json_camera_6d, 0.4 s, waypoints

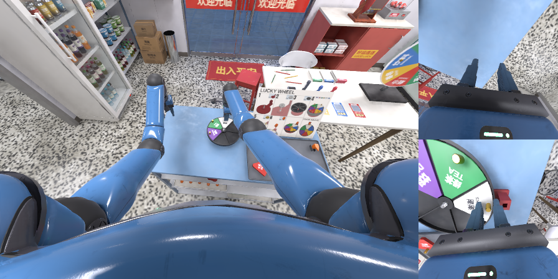R 112 -150 937, 0 50 86, -3 -86 50, 24. L -244 -151 832, 0 50 87, -97 23 -13, 44. Base. Camera 809, 0 -50 -87
{"right": {"position": [0.112, -0.150, 0.937], "rotation": [-1.000, 0.027, -0.010, -0.028, -0.863, 0.504], "gripper": 0.024}, "left": {"position": [-0.244, -0.151, 0.832], "rotation": [0.261, 0.836, -0.484, -0.965, 0.227, -0.129], "gripper": 0.044}, "base": [0.000, 0.000, 0.000]}

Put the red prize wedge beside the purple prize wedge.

{"right": {"position": [0.113, -0.153, 0.931], "rotation": [-1.000, 0.028, -0.013, -0.030, -0.864, 0.503], "gripper": 0.025}, "left": {"position": [-0.244, -0.151, 0.832], "rotation": [0.261, 0.836, -0.484, -0.965, 0.227, -0.129], "gripper": 0.044}, "base": [0.000, 0.000, 0.000]}
